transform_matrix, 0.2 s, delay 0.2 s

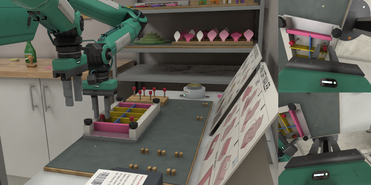R 361 -60 999, 0 1 -100, 0 -100 -1, 40. L 359 116 895, 0 0 -100, -100 0 0, 30. Base. Camera 800 -799 1231, -31 92 -25, 95 31 -4
right matrix: 1.000 0.000 -0.001 0.361 0.000 -1.000 0.005 -0.060 -0.001 -0.005 -1.000 0.999; gripper: 0.040
left matrix: 0.003 -1.000 0.001 0.359 -1.000 -0.003 0.004 0.116 -0.004 -0.001 -1.000 0.895; gripper: 0.030
base: 0.000 0.000 0.000

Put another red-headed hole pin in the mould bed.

right matrix: 1.000 0.000 -0.001 0.360 0.000 -1.000 0.004 -0.060 -0.001 -0.004 -1.000 0.999
left matrix: 0.004 -1.000 0.002 0.358 -1.000 -0.004 0.004 0.117 -0.004 -0.002 -1.000 0.901
